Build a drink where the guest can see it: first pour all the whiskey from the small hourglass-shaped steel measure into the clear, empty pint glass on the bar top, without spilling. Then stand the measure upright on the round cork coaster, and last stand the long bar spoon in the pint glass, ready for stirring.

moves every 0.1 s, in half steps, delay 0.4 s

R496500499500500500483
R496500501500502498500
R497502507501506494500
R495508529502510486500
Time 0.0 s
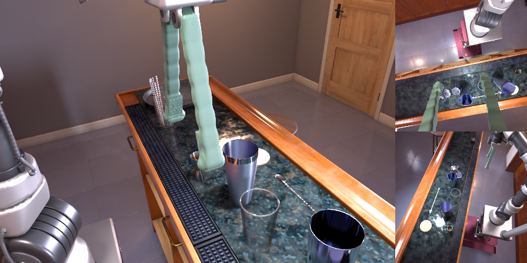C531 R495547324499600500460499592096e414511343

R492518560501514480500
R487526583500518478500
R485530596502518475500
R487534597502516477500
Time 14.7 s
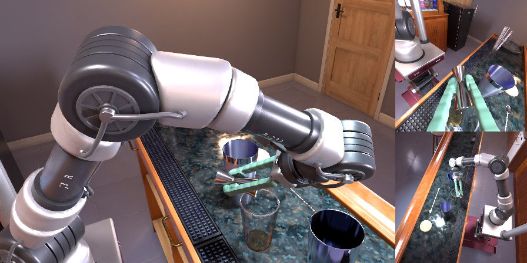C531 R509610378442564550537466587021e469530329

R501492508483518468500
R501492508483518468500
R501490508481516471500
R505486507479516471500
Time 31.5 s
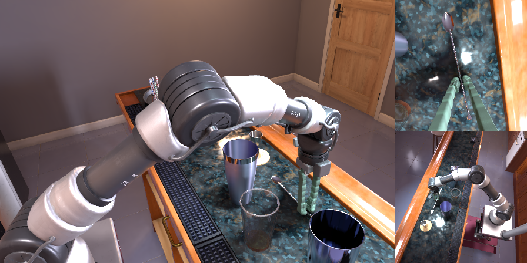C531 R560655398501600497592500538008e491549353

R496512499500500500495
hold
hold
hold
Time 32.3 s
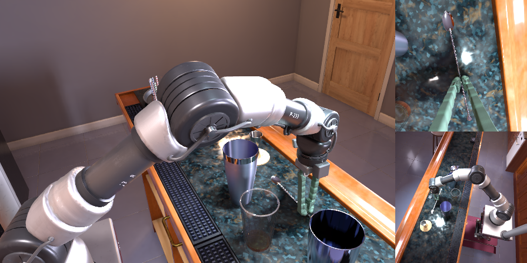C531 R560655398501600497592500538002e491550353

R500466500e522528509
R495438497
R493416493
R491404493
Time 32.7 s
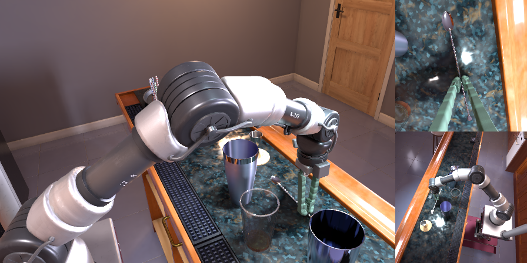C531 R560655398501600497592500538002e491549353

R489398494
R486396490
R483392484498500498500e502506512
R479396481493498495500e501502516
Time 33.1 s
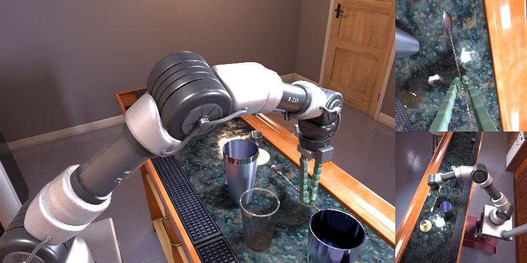C531 R560641397501600497592500538002e488545352

R476398478484494490500e494496525
R474398478479490485500
R474406476475490482500
R473414472472490480500
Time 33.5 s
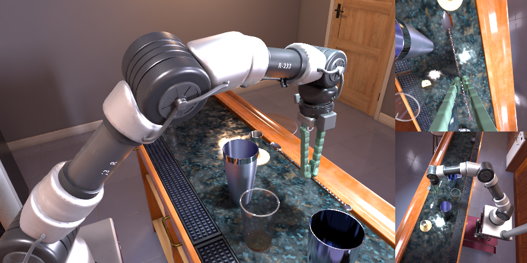C531 R557619395503600496592499538002e480537350

R473426472472490480500
R475432474472488480500
R475440474470488480500
R473446474470488480500
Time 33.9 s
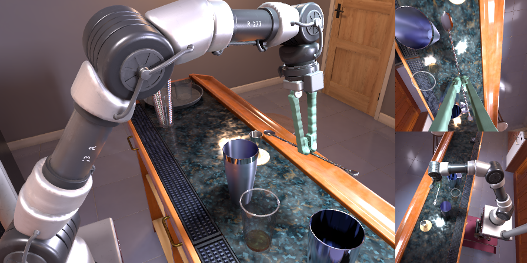C531 R552599390515597481589495545002e468528353

R474452476472490480500
R476456476472490478500
R476460476472488478500
R474462476472488480500
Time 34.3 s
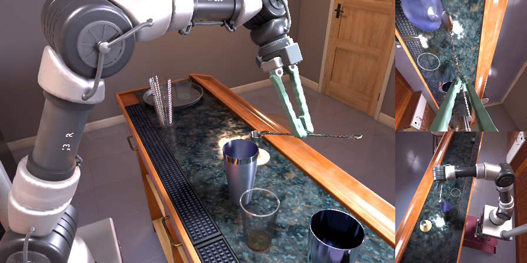C531 R548585385532587463584492554002e455521355

R474466476472490480500
R474470476472490480500
R474474476470490480500
R474478476472490480500
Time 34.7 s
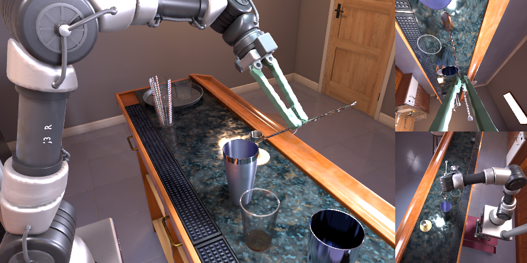C531 R543576380549571450578491563001e442516356

R473484474472490480500
R472488474472490480500
R472496476474490480500
R474506478477492483500
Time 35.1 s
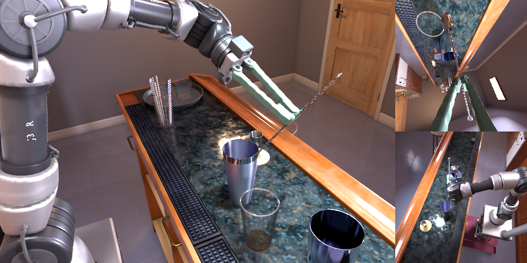C531 R538570375562551441571494570001e432513355

R479512481484494490500
R483516484
R489510492
hold
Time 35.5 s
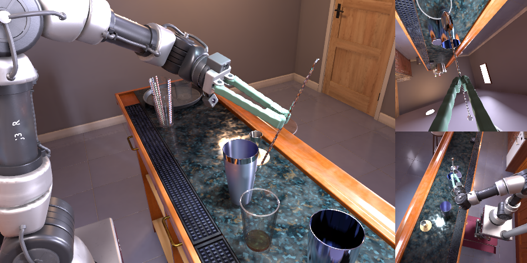C531 R533569370573529439565498576001e425512354

hold
R496498499500500500500
hold
R496500499
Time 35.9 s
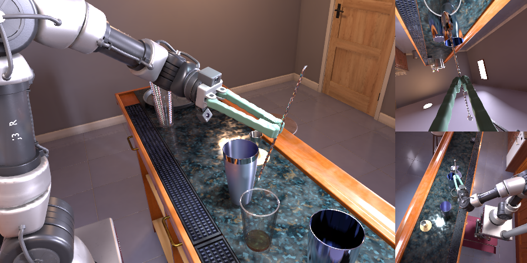C531 R530571367575524439563500578001e423512353

R498510498500500498500
R497522496
R495544497
R495562497
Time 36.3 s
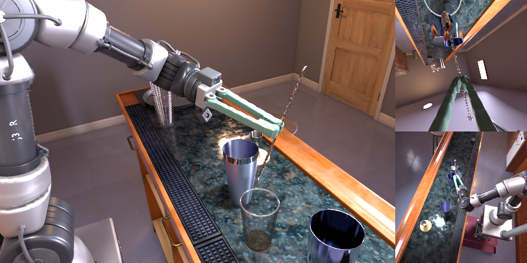C531 R530572367575524439563500578001e423512353

R498574498e600526530
R498580498
R497582496
R496576501
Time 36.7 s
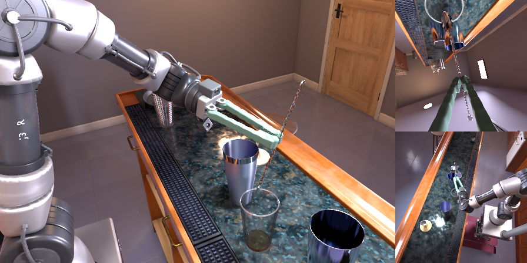C531 R530579367576523439563500578001e427512355

R494568501
R496562499
R498548498
R496536499
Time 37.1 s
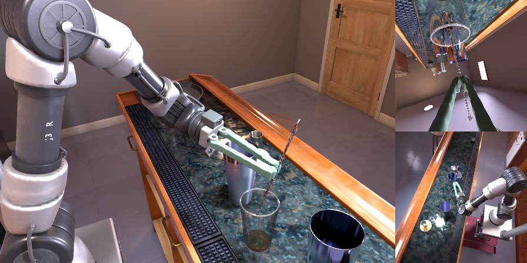C531 R530596367576522439563500578001e440516359

R496526499
R496516499
hold
hold
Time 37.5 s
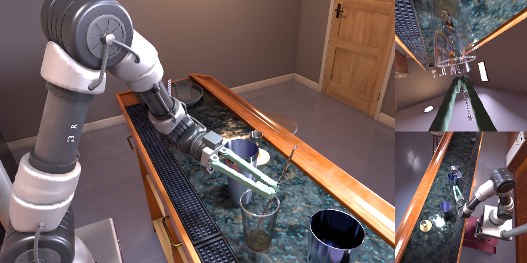C531 R530609367576522439563500578001e451521364

hold
hold
hold
hold
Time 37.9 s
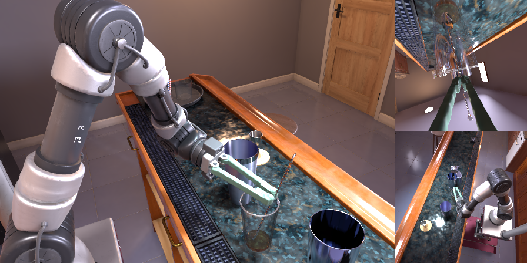C531 R530612367576523439563500578001e455523366

R496498499500500498540
R496500499500500498540
R498500500500500500540
R498498500500500500529
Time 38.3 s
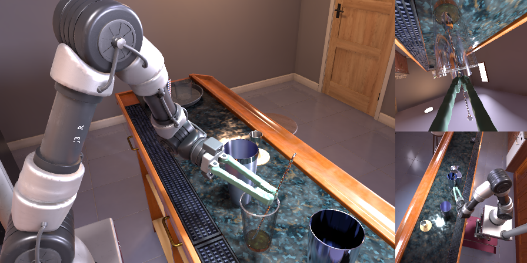C531 R530612367576523439563500578001e455523366

hold
hold
R494498499
R489496506
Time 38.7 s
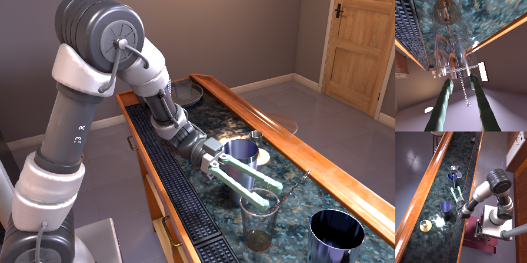C531 R530612367576522439563500578043e455523366

R478490514
R464476526
R453460536
R450442539
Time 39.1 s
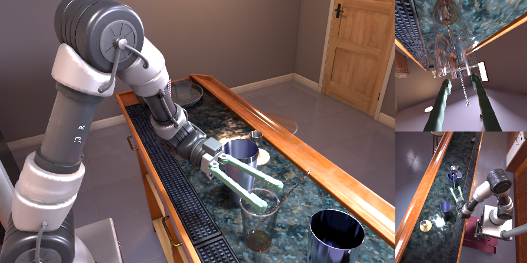C531 R530612367576522439563500578053e455523366

R451432534
R462434526
R471444521
R482460513
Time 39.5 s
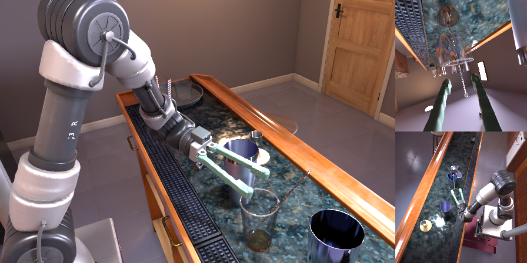C531 R523605373576522439563500578053e449521367

R489474506
hold
hold
hold
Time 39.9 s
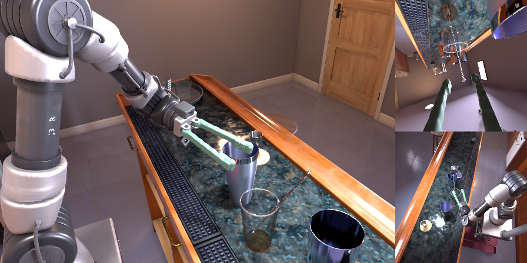C531 R515593379576522439563500578053e437516364

R496498501
hold
hold
hold
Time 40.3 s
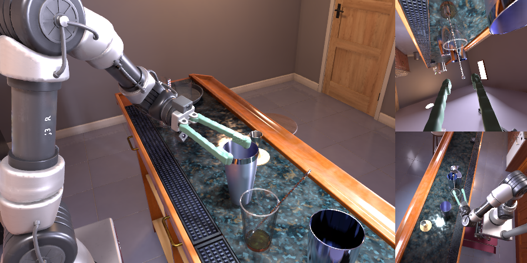C531 R515591379576522439563500578053e435515363

hold
hold
hold
hold
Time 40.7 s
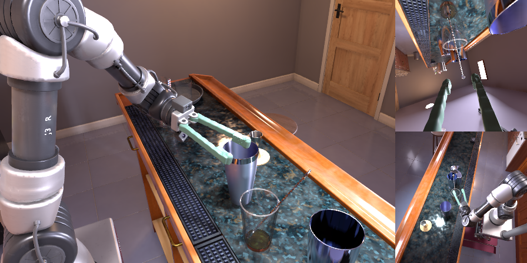C531 R515591379576522439563500578053e435515363

hold
hold
hold
hold
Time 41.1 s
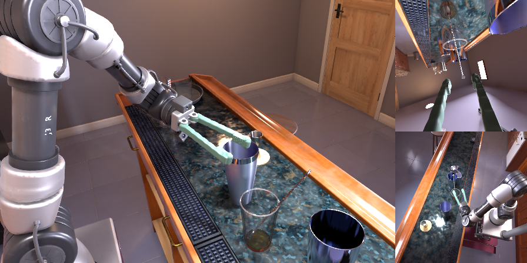C531 R515591379576522439563500578053e435515363

hold
hold
hold
hold
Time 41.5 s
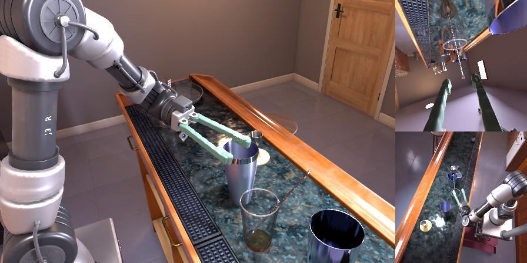C531 R515591379576522439563500578053e435515363

hold
hold
hold
hold
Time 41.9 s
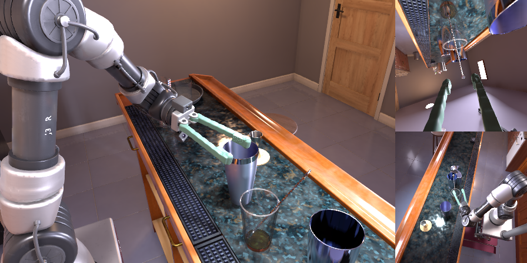C531 R515591379576522439563500578053e435515363

done
